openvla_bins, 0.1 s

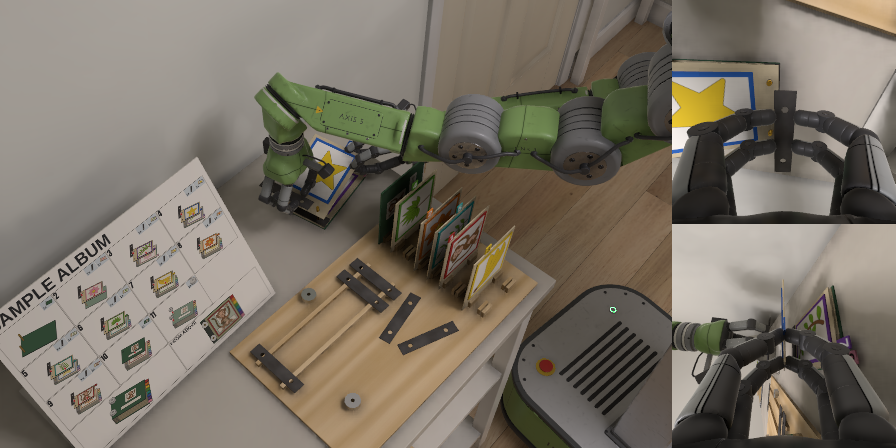R 35 -128 1546, -96 29 3, 14 36 92, 0, tips 19 -5 145, 18 6 146, -18 6 145, -18 -5 145. L -83 -50 1495, 1 59 81, -52 69 -50, 16, tips 18 16 131, 18 -16 131, -18 -16 130, -18 16 131. Base. Camera 1236, -1 -59 -80

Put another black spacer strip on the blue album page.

128 128 128 128 128 128 0 128 128 128 128 128 128 128 128 128 128 128 128 128 128 128 128 128 128 2 128 128 128 128 128 128 128 128 128 128 128 128 128 128 128
